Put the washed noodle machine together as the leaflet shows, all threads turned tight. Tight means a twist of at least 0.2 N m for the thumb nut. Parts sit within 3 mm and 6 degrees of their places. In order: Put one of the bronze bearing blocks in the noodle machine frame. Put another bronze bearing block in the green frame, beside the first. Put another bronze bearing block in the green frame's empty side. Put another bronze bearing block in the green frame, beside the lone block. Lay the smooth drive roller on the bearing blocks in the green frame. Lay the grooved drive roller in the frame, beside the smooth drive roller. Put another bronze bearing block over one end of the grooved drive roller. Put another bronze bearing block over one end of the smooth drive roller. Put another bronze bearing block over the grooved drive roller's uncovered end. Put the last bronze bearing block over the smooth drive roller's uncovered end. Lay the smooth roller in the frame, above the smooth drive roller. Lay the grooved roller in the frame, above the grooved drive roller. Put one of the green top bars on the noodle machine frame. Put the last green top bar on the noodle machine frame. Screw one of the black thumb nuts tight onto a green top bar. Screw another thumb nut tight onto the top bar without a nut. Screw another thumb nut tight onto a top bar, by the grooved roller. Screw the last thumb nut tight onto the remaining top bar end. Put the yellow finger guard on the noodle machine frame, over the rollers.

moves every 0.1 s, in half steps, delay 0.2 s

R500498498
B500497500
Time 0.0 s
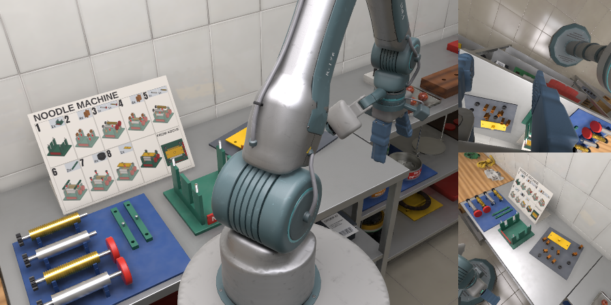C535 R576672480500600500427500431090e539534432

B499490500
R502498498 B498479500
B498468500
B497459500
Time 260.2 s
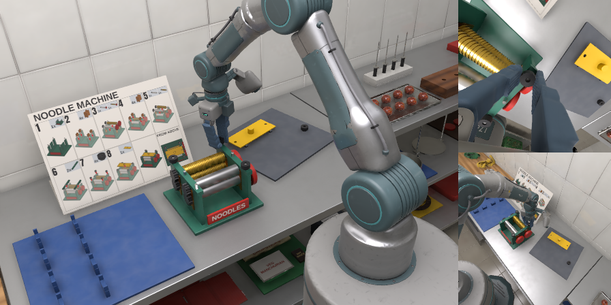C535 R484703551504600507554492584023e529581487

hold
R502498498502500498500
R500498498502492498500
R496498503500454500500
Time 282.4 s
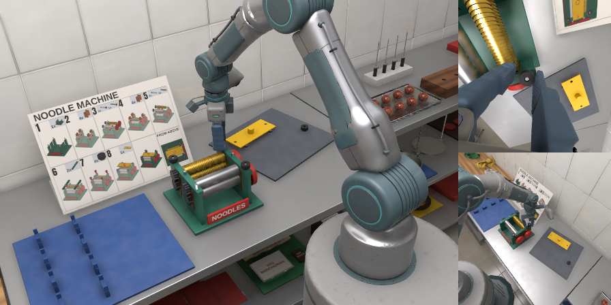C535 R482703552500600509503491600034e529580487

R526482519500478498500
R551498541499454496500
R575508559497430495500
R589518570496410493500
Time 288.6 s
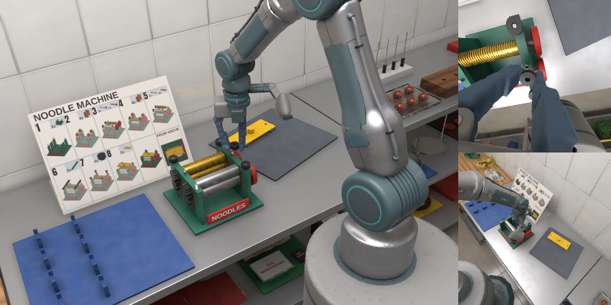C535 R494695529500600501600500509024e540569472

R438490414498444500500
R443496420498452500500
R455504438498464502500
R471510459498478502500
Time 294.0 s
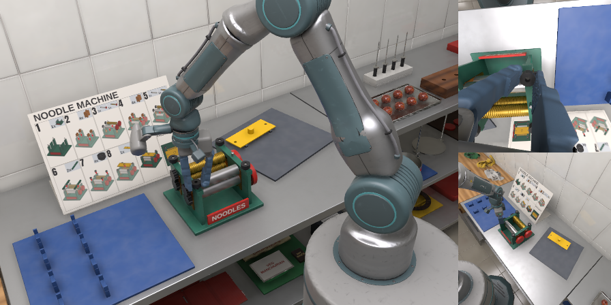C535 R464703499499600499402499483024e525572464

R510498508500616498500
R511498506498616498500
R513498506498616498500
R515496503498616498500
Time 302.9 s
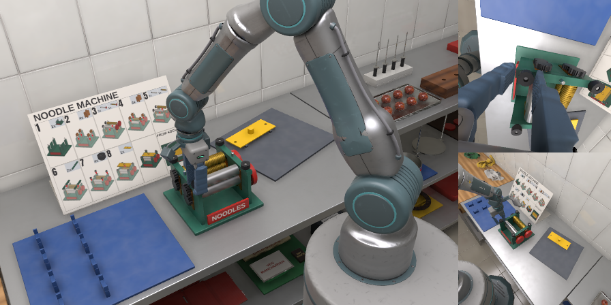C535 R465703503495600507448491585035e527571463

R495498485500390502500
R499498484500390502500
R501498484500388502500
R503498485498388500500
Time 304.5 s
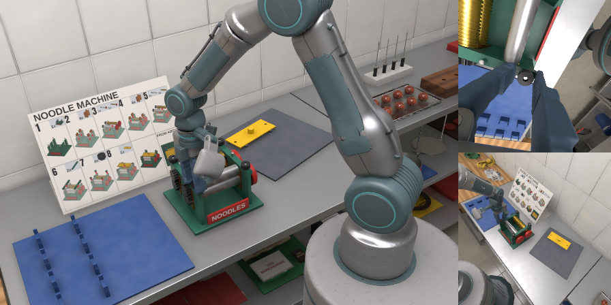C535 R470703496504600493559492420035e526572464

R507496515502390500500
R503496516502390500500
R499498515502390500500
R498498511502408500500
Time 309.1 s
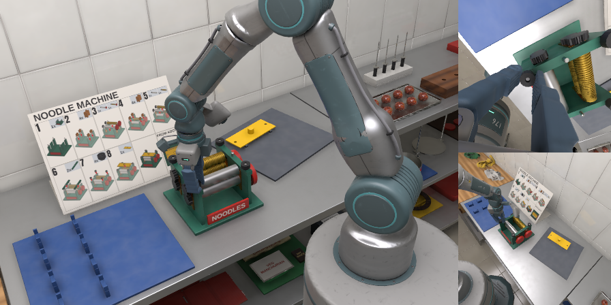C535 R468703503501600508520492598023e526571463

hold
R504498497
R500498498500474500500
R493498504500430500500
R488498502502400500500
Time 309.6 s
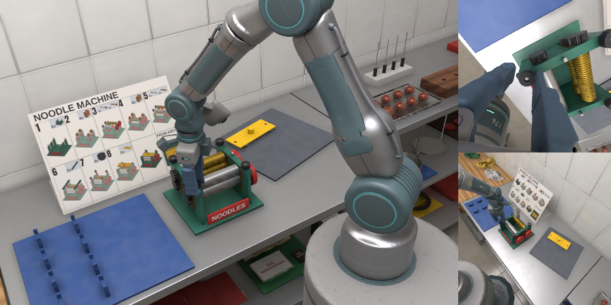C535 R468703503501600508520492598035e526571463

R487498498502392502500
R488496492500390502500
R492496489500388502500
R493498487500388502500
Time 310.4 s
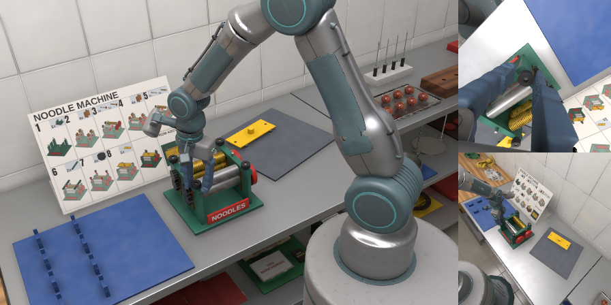C535 R463703500492600502405491529035e527571463

R509496486500390500500
R512496487500390500500
R512498487498390500500
R516498489500388500500
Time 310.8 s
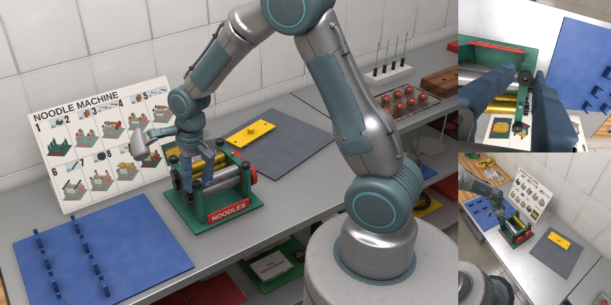C535 R464703498492600497410491458035e527571464

R517498493500388500500
R518498496500390500500
R518498500500390500500
R517498505500390500500
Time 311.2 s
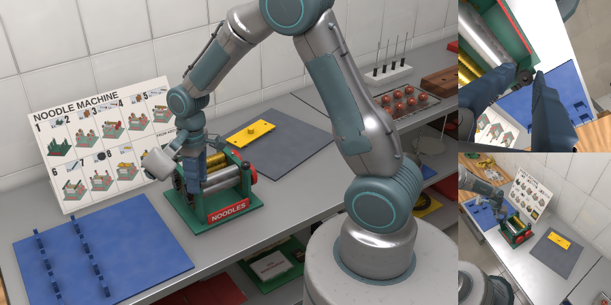C535 R467703495497600492481491402035e526572464

R518498507502390500500
R514498509502390500500
R512496510502390500500
R509498513500390498500
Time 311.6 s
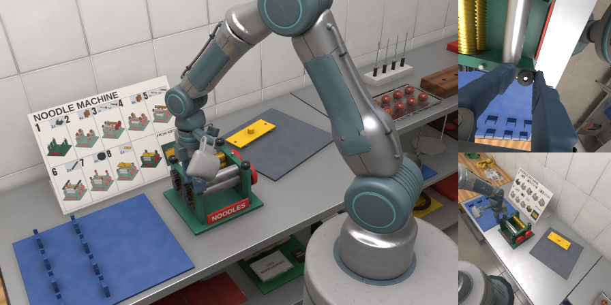C535 R470703496504600493559492420035e526572464

R507498515502390498500
R503498516502390500500
R501498514500390500500
R498498511500408500500
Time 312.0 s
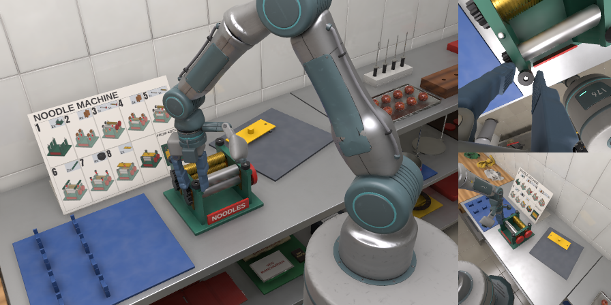C535 R471703499508600499599492489035e525572464

R495498507502438502500
R496496501502468502466
hold
hold
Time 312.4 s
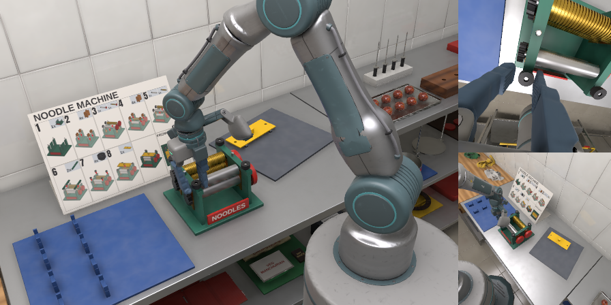C535 R471703501507600503586492550035e525572464

R502498500500500500500
R504498501
hold
R505498497500526500500
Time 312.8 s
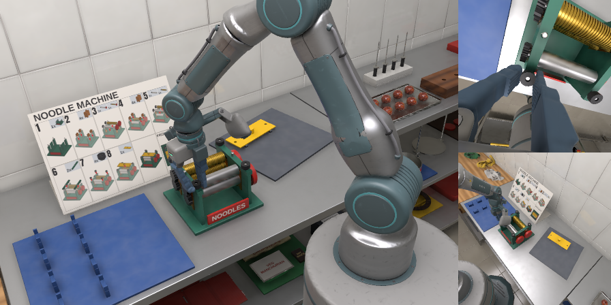C535 R470703501507600505581492557023e525572463

R507498493500572500500
R506498489500602500500
R506498487498612500500
R504498487498614500500
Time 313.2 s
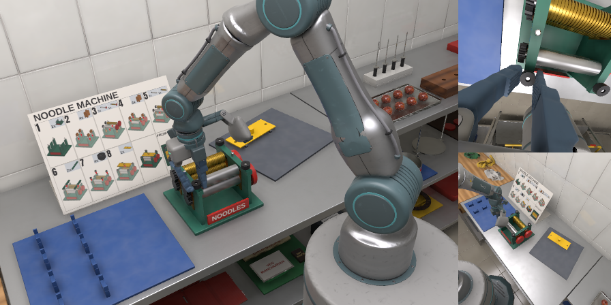C535 R470703500508600503593492536023e525572463

R499498486498612500500
R498498488498612500500
R496498489498612500500
R494498491498614500500
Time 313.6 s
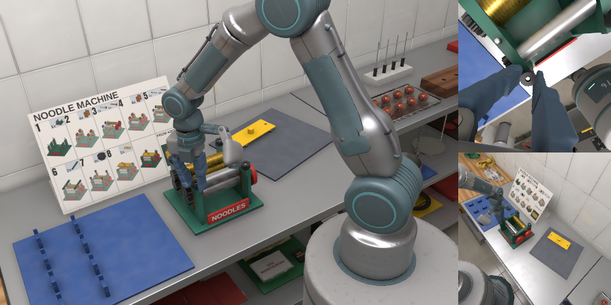C535 R470703498507600496589492454023e525572464

R492498491498614500500
R491498494498612500500
R491498498498612500500
R490496500498614500500
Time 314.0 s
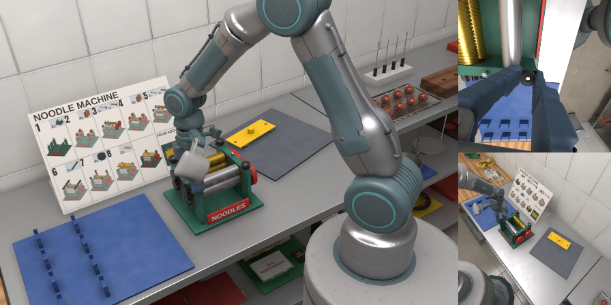C535 R468703496502600492524492403023e525572465

R490496502498614502500
R493496504498612502500
R493496505498612502500
R495496507498614502500
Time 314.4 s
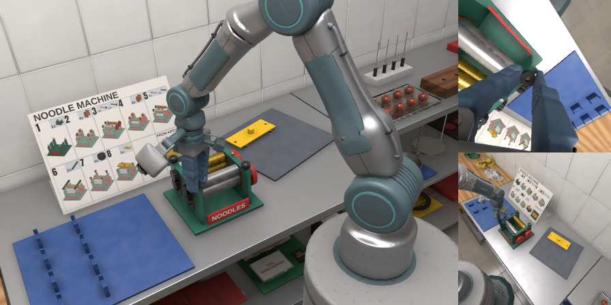C535 R465703497495600493443492418023e526572464

R498496509498614502500
R500496510498612502500
R502496510498612502500
R506496509500614502500
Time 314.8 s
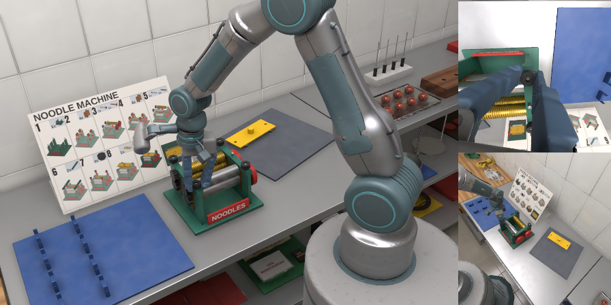C535 R464703499492600499401492488023e527571464

R508496509500614500500
R510496508500612500500
R511496506500612500500
R513496504500614500500
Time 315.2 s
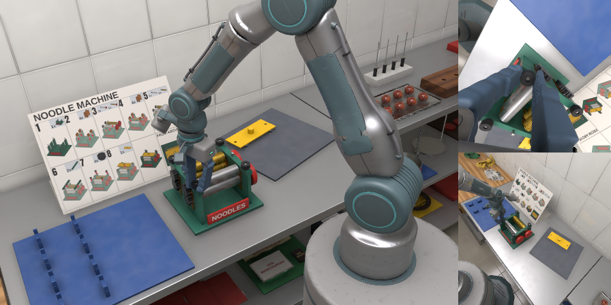C535 R465703502493600505426492567023e527571463

R515496501500614500500
R512496500500588500500
R506496501500542500500
hold
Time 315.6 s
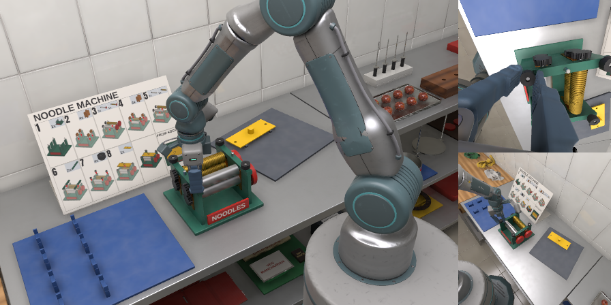C535 R468703503499600508501492600023e526571463

hold
R502496500500500500511
hold
hold
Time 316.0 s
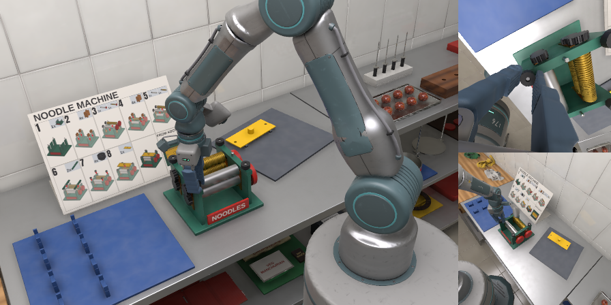C535 R468703503501600508520492598023e526571463

hold
R502498500500492500500
R496498503500454500500
R491498504500412500500
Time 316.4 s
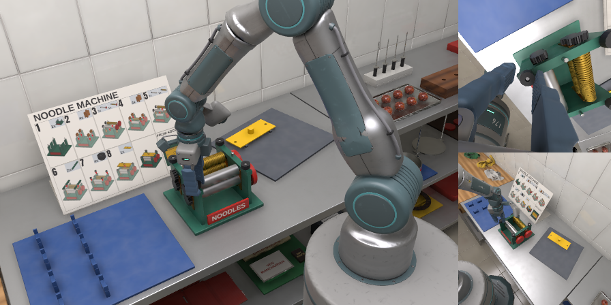C535 R468703503501600508520492598034e526571463

R488498500502392500500
R487498494502388502500
R490496490500388502500
R492496489500388502500
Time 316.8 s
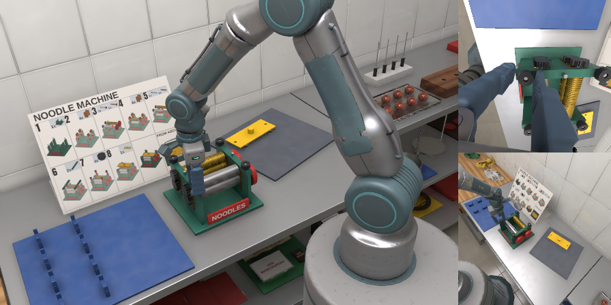C535 R466703503497600508466492594034e526571463

R495498487500388502500
R497498484500388500500
R501496484500388500500
R503498483500388500500
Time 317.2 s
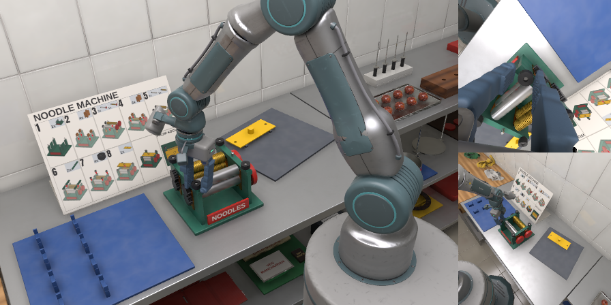C535 R464703501492600503408491537034e527571463

R507498484498388502500
R509498486498388500500
R512498489500388500500
R514498489500388500500
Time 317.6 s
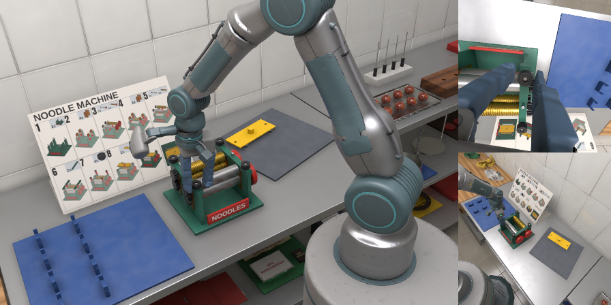C535 R464703497492600496411491456034e527571464

R517496493500390500500
R518496496500390500500
R518498498500388500500
R517498503500388500500
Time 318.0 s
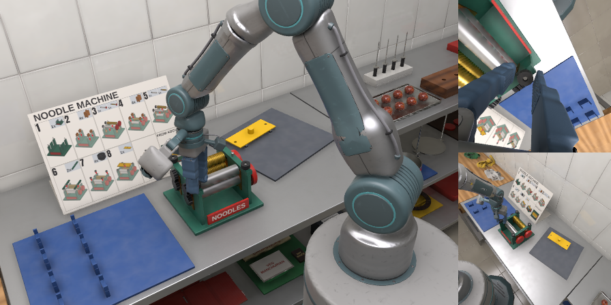C535 R466703495497600492473491404034e526572464

R517498505500388500500
R516498507500388500500
R514498509500390500500
R511498512502396500500
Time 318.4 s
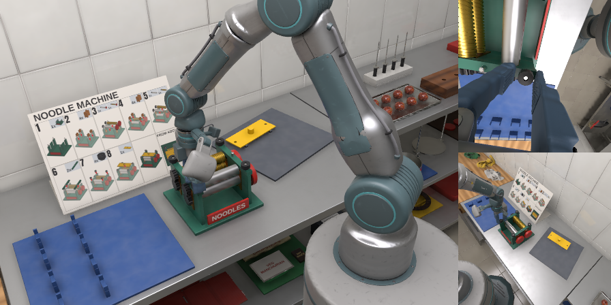C535 R470703496504600492554492416034e526572464

R504498511502422500500
R499498506502454500466
R499498504500480500500
R502498500500494500500
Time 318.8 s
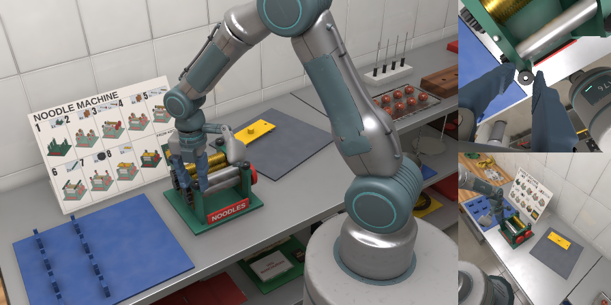C535 R471703498507600497596492474034e525572464

hold
hold
hold
R503498493500546500500
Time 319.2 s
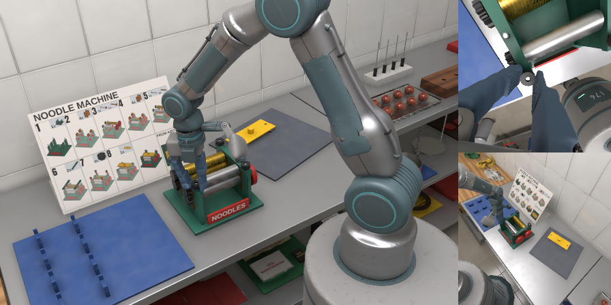C535 R470703499508600498598492483023e525572464

R500498490500592500500
R498496488498608500500
R496496489498608500500
R494496491498610500500
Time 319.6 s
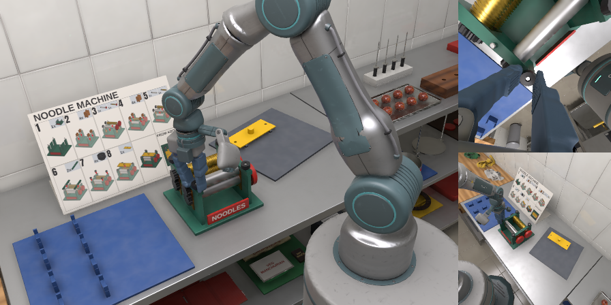C535 R470703498506600496582492444023e525572464

R493496493498610500500
R491496496498610500500
R491496498498608500500
R490496500498608500500
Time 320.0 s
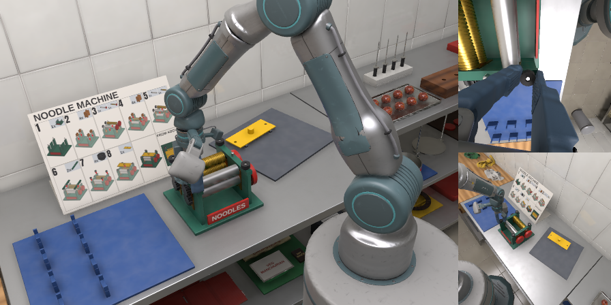C535 R468703496501600492515492402023e525572465

R490496502498610500500
R491496504498610502500
R493496505498608502500
R495496507498608502500
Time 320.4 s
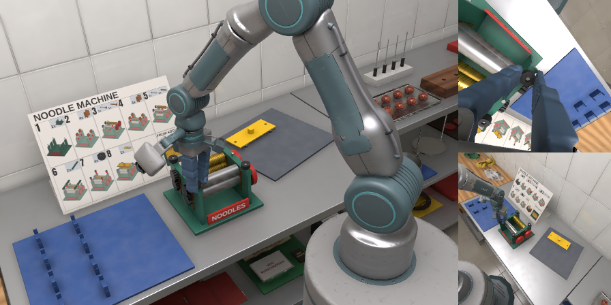C535 R465703497495600494439492421023e526572464

R496496509498610502500
R498496511498610502500
R500496510500610502500
R504496511500608502500
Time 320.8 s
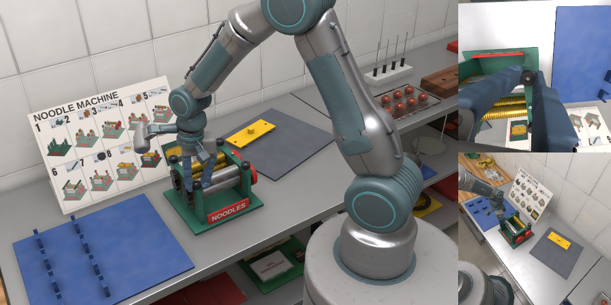C535 R464703499492600499401492491023e527571464

R506496511500606502500
R506496509500594502500
R507496507500582500500
R507496505500578500500
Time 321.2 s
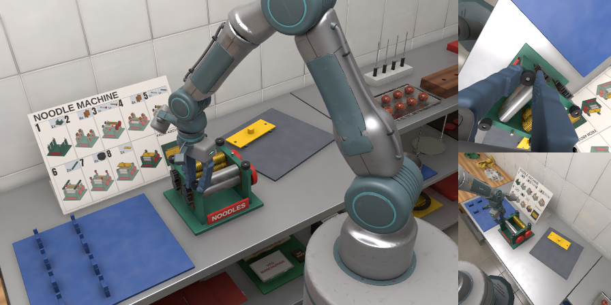C535 R465703502493600505424492564023e527571463

R507496505500572500500
R505496503500546502500
R504496499502518502500
R502496500
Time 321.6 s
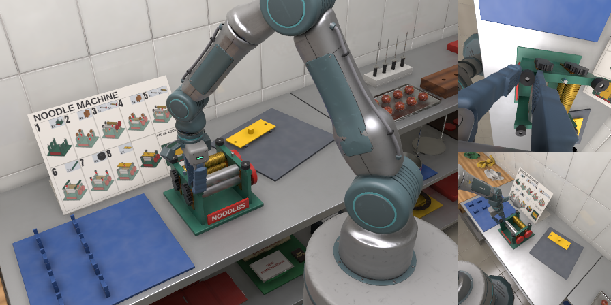C535 R466703503497600507462492592025e526571463

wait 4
R502496500500502500500
hold
hold
R502496500500502500510
hold
hold
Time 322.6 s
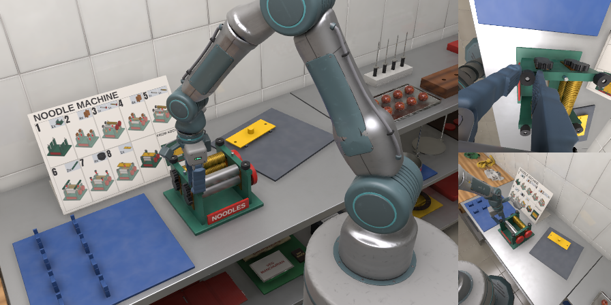C535 R466703503497600508469492595025e526571463

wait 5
R504498497
hold
hold
R504484499
R504470501
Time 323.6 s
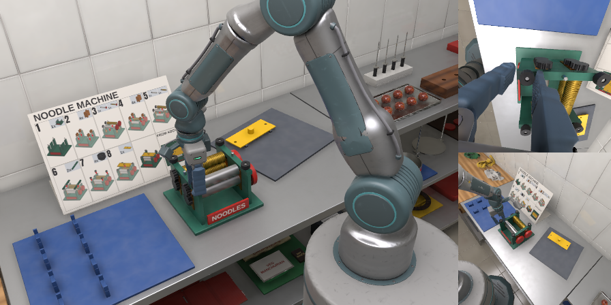C535 R466703503497600508470492595035e527571463

R506466511500494502500
R509474525500488500500
R521478555500476498500
R533480583499462496500
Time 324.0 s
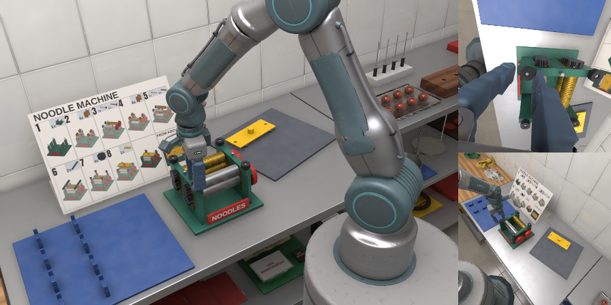C535 R467698503497600508468491594035e529569461

R541482604499450496500
R545486611501444496500
R545490613501438496500
R545496613501434496500
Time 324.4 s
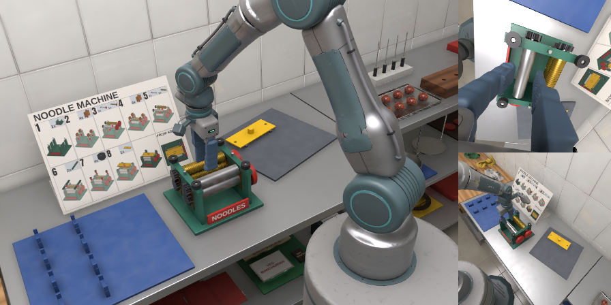C535 R472695520497600506444493583035e532570468

R543500616501432496500
R543504616501430496500
R543508614501430496500
R545510611501430496500
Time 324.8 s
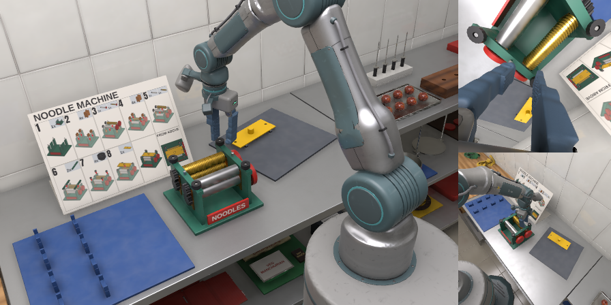C535 R482694545497600504412496547035e533575481

R545516611502430498500
R543522612500430498500
R540530608500432498500
R539540604502436498500
